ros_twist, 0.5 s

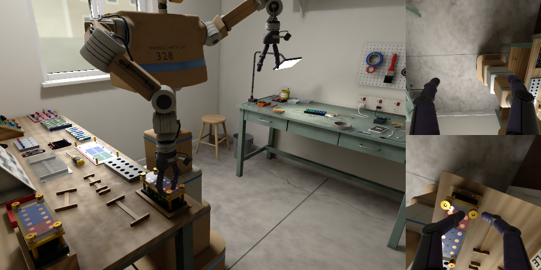R 393 -289 896, 0 0 -100, 30 -95 0, 30, tips 0 -24 146, 0 23 146. L 362 304 1242, 0 0 -100, 0 -100 0, 126, tips 0 75 146, 0 -74 147. Base. Camera 984 -708 1371, -67 65 -36, 70 72 0

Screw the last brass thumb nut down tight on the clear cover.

right_twist: {linear: {x: -0.002, y: 0.001, z: -0.004}, angular: {x: 0.00, y: 0.00, z: 0.71}}
right_gripper: {position: 0.030}
right_thumb: {thumb_x: 0.000, thumb_y: 0.000, thumb_z: 0.000}
right_index: {index_x: 0.000, index_y: 0.000, index_z: 0.000}
left_twist: {linear: {x: 0.000, y: 0.001, z: 0.000}, angular: {x: 0.00, y: 0.00, z: 0.00}}
left_gripper: {position: 0.126}
left_thumb: {thumb_x: 0.000, thumb_y: 0.000, thumb_z: 0.000}
left_index: {index_x: 0.000, index_y: 0.000, index_z: 0.000}
cmd_vel: {linear: {x: 0.000, y: 0.000}, angular: {z: 0.000}}
